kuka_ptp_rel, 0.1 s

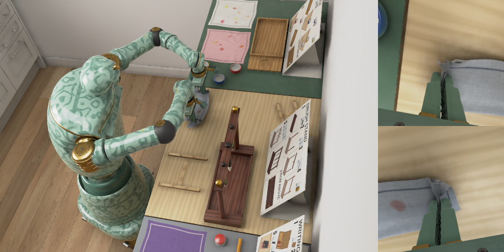R joints 116 -9 -105 79 -109 90 -108, 490 111 48, 8 -1 -100, -21 -98 -1, 3. L joints 90 57 -73 108 116 -112 75, 533 284 47, 7 -2 -100, -20 -98 0, 4. Torso joints 182. Base. Camera 724 -1119 1627, -13 60 -79, 99 6 -12

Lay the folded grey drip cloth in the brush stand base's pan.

R: PTP_REL {A1 -0.79, A2 -0.18, A3 -0.44, A4 -1.18, A5 0.04, A6 -0.41, A7 -0.78}
R: GRIP(0.0)
L: PTP_REL {A1 -0.76, A2 -0.56, A3 0.01, A4 -0.99, A5 -1.11, A6 0.76, A7 -0.87}
L: GRIP(0.0)
